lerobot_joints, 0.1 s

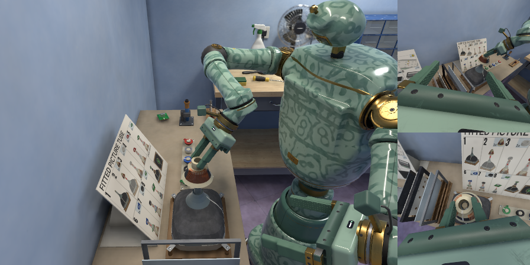R joints 108 7 -98 94 -148 98 60, 550 35 1082, 62 0 -78, 2 -100 1, 35. L joints 56 34 25 82 141 -141 -173, 533 393 1210, 49 -81 -31, -87 -50 -7, 110. Torso joints 339. Base. Camera 798 645 1620, -32 -77 -56, -92 38 -1
{"right_j1.pos": 108.1, "right_j2.pos": 6.7, "right_j3.pos": -97.8, "right_j4.pos": 94.0, "right_j5.pos": -148.0, "right_j6.pos": 98.1, "right_j7.pos": 60.3, "right_grip.pos": 32, "left_j1.pos": 56.1, "left_j2.pos": 34.0, "left_j3.pos": 24.8, "left_j4.pos": 82.2, "left_j5.pos": 140.7, "left_j6.pos": -140.9, "left_j7.pos": -172.7, "left_grip.pos": 100, "t1.pos": 339.2, "forward.pos": 0.0, "left.pos": 0.0, "turn_left.pos": 0.0}

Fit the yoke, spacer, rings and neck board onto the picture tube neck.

{"right_j1.pos": 109.3, "right_j2.pos": 6.3, "right_j3.pos": -100.0, "right_j4.pos": 94.1, "right_j5.pos": -146.2, "right_j6.pos": 95.8, "right_j7.pos": 62.5, "right_grip.pos": 0, "left_j1.pos": 56.3, "left_j2.pos": 34.3, "left_j3.pos": 24.7, "left_j4.pos": 82.3, "left_j5.pos": 140.9, "left_j6.pos": -140.8, "left_j7.pos": -172.5, "left_grip.pos": 100, "t1.pos": 336.9, "forward.pos": 0.0, "left.pos": 0.0, "turn_left.pos": 0.0}
